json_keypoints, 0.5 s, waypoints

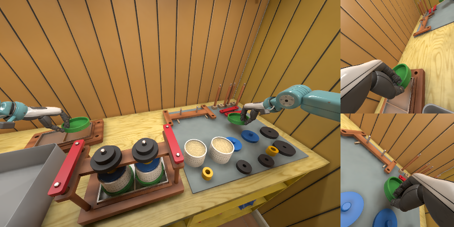R 575 -455 102, 0 0 -100, 100 4 0, 0, tips 15 40 124, 21 55 125, 4 56 125. L 617 400 131, 6 -6 -100, -86 51 -8, 0, tips 15 -39 124, 22 -54 126, 4 -54 125. Base. Head -8 36. Camera 188 -13 478, 80 -11 -59, -14 -99 0
{"right": {"points": [575.4, -454.5, 222.4, 565.4, -455.3, 102.4, 585.6, -454.4, 102.4], "thumb": [15.0, 40.3, 124.0], "index": [20.9, 55.2, 125.3], "middle": [3.7, 55.7, 125.0]}, "left": {"points": [610.0, 406.8, 250.8, 608.0, 405.1, 130.4, 625.3, 394.8, 132.0], "thumb": [15.3, -38.7, 123.8], "index": [21.8, -53.6, 125.7], "middle": [4.0, -54.4, 125.2]}, "base": [0.0, 0.0, 0.000], "head": [-0.141, 0.627]}

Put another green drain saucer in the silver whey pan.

{"right": {"points": [551.9, -339.5, 278.4, 541.5, -341.5, 158.4, 561.3, -338.6, 158.4], "thumb": [16.9, 55.5, 118.2], "index": [20.3, 44.5, 120.9], "middle": [4.1, 50.4, 122.5]}, "left": {"points": [633.6, 445.1, 204.0, 634.6, 441.2, 83.7, 651.9, 431.5, 85.8], "thumb": [17.0, -51.8, 118.9], "index": [20.5, -43.3, 121.7], "middle": [4.6, -47.7, 121.5]}, "base": [-0.1, 0.0, 0.000]}
